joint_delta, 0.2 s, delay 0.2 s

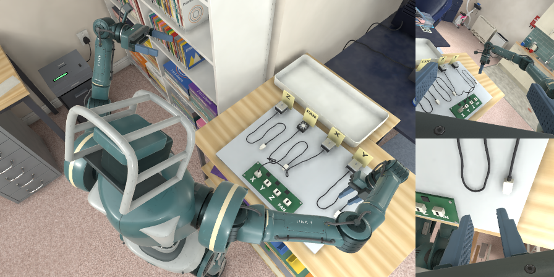R joints 72 74 -90 57 -69 96 -11, 355 -552 125, -29 37 -88, -19 -93 -32, 30. L joints 56 35 -4 94 -63 88 -11, 467 183 521, 8 -99 -12, -92 -12 37, 110. Torso joints 475. Base. Camera -134 -317 1236, 41 26 -87, 41 -91 -8

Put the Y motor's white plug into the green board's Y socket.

R472460466476434461641500
